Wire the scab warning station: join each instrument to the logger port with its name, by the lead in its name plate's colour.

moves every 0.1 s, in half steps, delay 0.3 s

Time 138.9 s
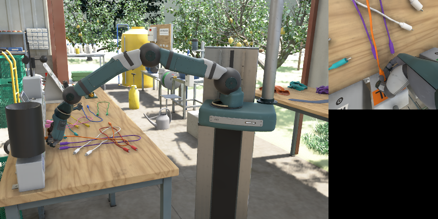C515 R376613544422549538520578441000t521537606i518560608m507545562e488524546

R506500502
hold
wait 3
R508500503
hold
hold
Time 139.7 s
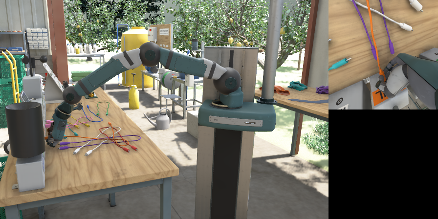C515 R376613544422549538520578441000t521537607i518560609m507545562e488523546

R504500501t501521484i506476483
R501500498t500508495i502490495
Rt500499500i500501500
Rt500497500i500503500
Rt500495500i499505499
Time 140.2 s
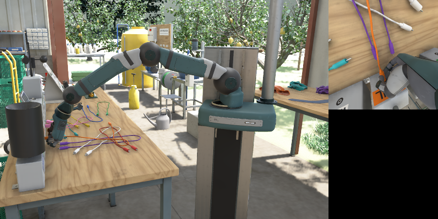C515 R376613544422549539520578441000t521537607i518560609m507545562e488523546

R504496498t498492500i499506499m500499505
R521486490500498500500i500503499m500498507
R536476478500496500500t498497500i500500499m500499508
R551468459500492500500m500500506
R556466439500488500500t499500500m500500505
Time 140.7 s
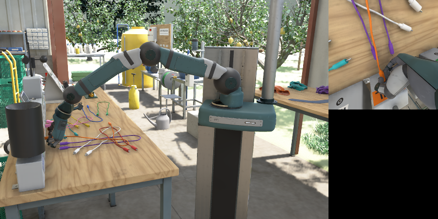C515 R377612544422549538520578441009t520531606i517566608m507544565e488522546

R557466423500486500500t499500500
R556468414500486500500t499498500i500501500
R557470413501484498500
R561470413501484498500
R564472413500484500500
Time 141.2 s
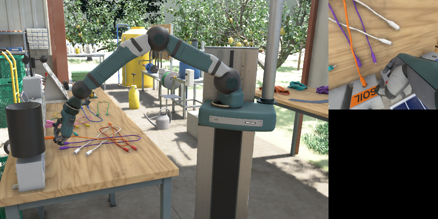C515 R390604530418548531524578443010t518529606i517565608m507543574e495508541

R566472414500484500500
R566476417500484500500
R566476417500482500500
R569478416501482498500
R572478415501482498500
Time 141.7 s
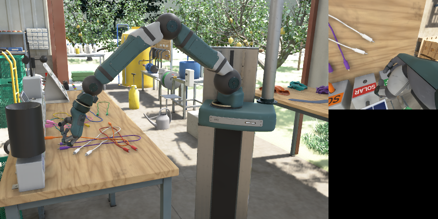C515 R405597508415548519532578447012t517527606i517566608m507543574e506496533

R572482418500482500500
R574482419500482500500
R577482421500480500500
R579482423500480500500
R581484426500480500500
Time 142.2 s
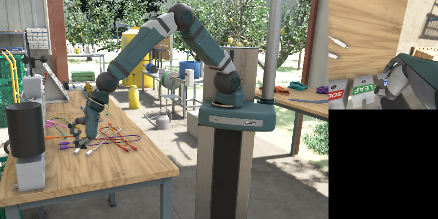C515 R423592487413548505540578453012t517527606i517566608m507543574e516488527

R583484427501480498500
R586484430501480498500
R590486435500480500500
R592488438500480500500
R595488442500480500500
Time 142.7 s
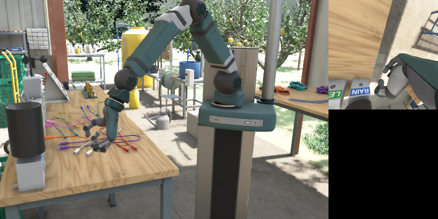C515 R443587468413549490548578461012t517527606i517566608m507543574e527482523

R596490443500480500500
R599492447500478500500
R599494450500478500500
R601496451500478500500
R603498452500478500500
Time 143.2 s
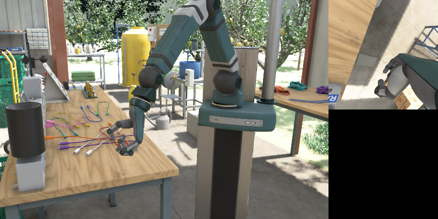C515 R467584453416549475555578470012t517527606i517566608m507543574e538477521

R600504456501478498500
R592504462500480500500
R579504470500482500500
R551502481
hold
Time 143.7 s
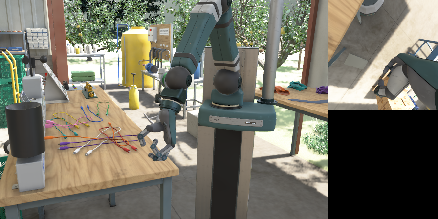C515 R492584441423549459559578481012t517527606i517566608m507543574e548474520

R505500496
R503500499500500500500
hold
B498500502
B493500505
